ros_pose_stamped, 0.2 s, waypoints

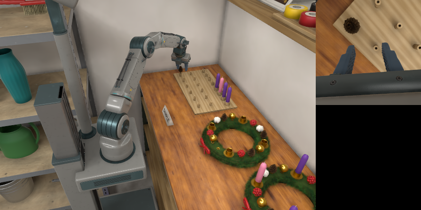R 541 545 110, 22 26 -94, 76 -65 0, 46. Base. Camera 84 -814 909, 16 78 -61, 97 -22 -2
pose: {position: {x: 0.5412, y: 0.5450, z: 0.1100}, orientation: {x: -0.895, y: -0.413, z: -0.154, w: 0.073}}
gripper: {position: 0.0459}
base: {forward: 0.0000, left: 0.0000, turn_left: 0.000}

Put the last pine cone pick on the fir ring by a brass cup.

pose: {position: {x: 0.5411, y: 0.5814, z: 0.1067}, orientation: {x: -0.891, y: -0.419, z: -0.156, w: 0.076}}
